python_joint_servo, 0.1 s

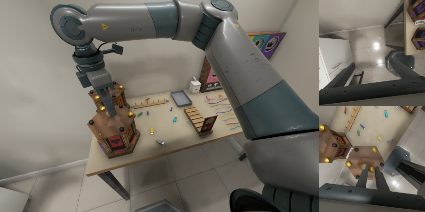R joints 114 8 -89 102 -66 90 -18, 473 70 233, 0 0 -100, -93 -38 0, 24. L joints -7 118 19 101 119 -94 18, 458 536 295, 0 0 -100, 0 -100 0, 128. Torso joints 595. Base. Head -16 42. Camera 135 -20 527, 71 -21 -67, -27 -96 0
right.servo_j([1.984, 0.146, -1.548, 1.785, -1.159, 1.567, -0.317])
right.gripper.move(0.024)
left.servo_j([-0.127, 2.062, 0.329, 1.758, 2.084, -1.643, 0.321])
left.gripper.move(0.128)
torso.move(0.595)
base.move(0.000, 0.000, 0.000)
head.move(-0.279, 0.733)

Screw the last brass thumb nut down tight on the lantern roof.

right.servo_j([1.963, 0.122, -1.516, 1.785, -1.173, 1.588, -0.510])
right.gripper.move(0.000)
